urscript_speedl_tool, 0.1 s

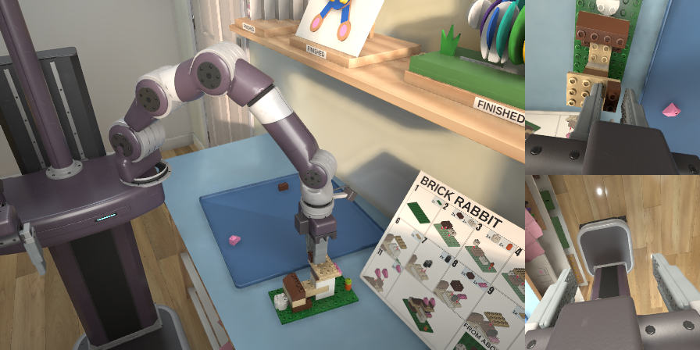R -463 482 486, 0 100 0, -90 0 -43, 94. L 93 627 670, 1 100 0, -31 0 95, 26. Base. Camera 742, -2 52 85, 100 5 0

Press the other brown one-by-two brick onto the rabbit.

speedl(in_tool([0.000, 0.000, 0.000, 0.00, 0.00, 0.00]), a=5) # right
rq_move(0) # right
speedl(in_tool([0.001, -0.001, -0.039, 0.00, 0.00, 0.00]), a=5) # left
rq_move(183) # left
set_base([0.000, 0.000, 0.00])
